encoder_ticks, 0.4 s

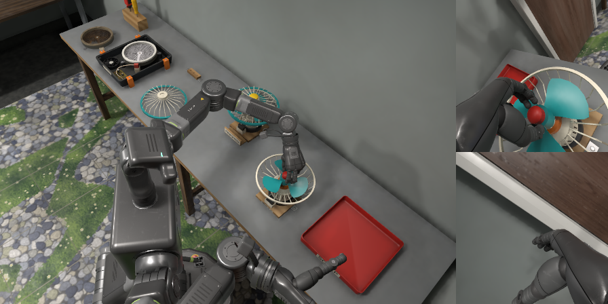R joints 13 132 27 131 -130 81 6, 399 -348 677, 99 3 12, 3 -100 2, 96, tips 15 -12 123, 21 106 124, 4 106 125, -13 107 122, -28 104 102. L joints 88 52 -93 85 121 -64 -60, 493 219 172, 0 -1 -100, -11 99 -1, 38, tips 15 -20 124, 24 -73 126, 6 -73 125, -10 -41 60, -22 -41 54. Torso joints 324. Base. Camera 155 -478 1298, 9 59 -80, 99 -13 1
2200,3552,2359,3534,569,2974,2116,96,15,-12,123,21,106,124,4,106,125,-13,107,122,-28,104,102,3054,2644,994,3011,3423,1325,1362,38,15,-20,124,24,-73,126,6,-73,125,-10,-41,60,-22,-41,54,324,0,0,2048

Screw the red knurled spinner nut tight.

2201,3552,2359,3534,569,2974,2116,96,15,-12,123,21,106,124,4,106,125,-13,107,122,-28,104,102,3074,2695,963,3110,3319,1451,1608,37,15,-21,124,24,-74,126,6,-73,126,-10,-40,65,-22,-40,58,324,0,0,2048
